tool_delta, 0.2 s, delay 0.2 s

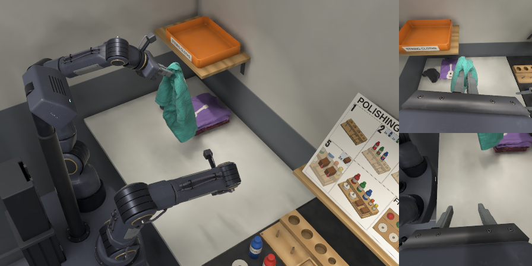R 44 1204 924, -31 82 48, 83 0 55, 60. L -85 936 1205, 65 65 40, 47 7 -88, 6. Base. Camera 1404, 2 72 70, 100 -3 0

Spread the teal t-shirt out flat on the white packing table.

R500500500500500500500 L560504472502519493501
